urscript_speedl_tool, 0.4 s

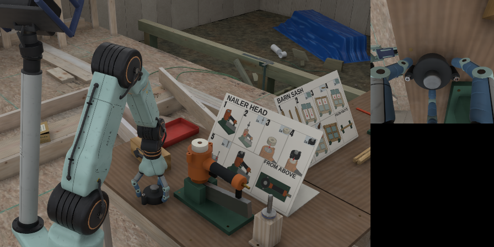R -116 944 1247, 0 100 0, 98 0 21, 89, tips 0 -52 146, 45 26 147, -46 26 146. Base. Camera 971, 0 48 88, 100 1 0

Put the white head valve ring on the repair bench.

speedl(in_tool([0.001, 0.000, -0.176, 0.00, 0.00, 0.00]), a=5)
rq_move(123)
set_thumb([0.000, 0.019, 0.000])
set_index([-0.017, -0.012, 0.000])
set_middle([0.015, -0.008, 0.000])
set_base([0.000, 0.000, 0.000])
